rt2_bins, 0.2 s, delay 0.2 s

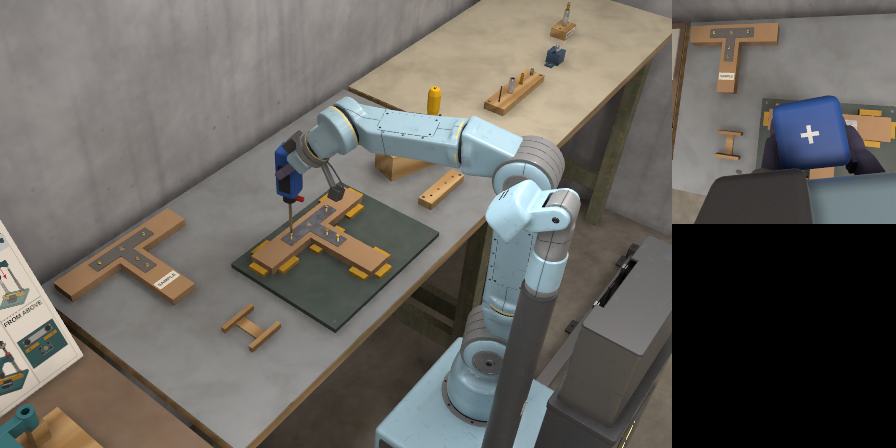R 506 108 210, 64 17 -75, 25 -97 0, 42. Base. Camera -302 950 1107, 47 -58 -66, -77 -63 1

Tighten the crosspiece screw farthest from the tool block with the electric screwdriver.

0 128 128 128 128 128 132 143 128 128 128
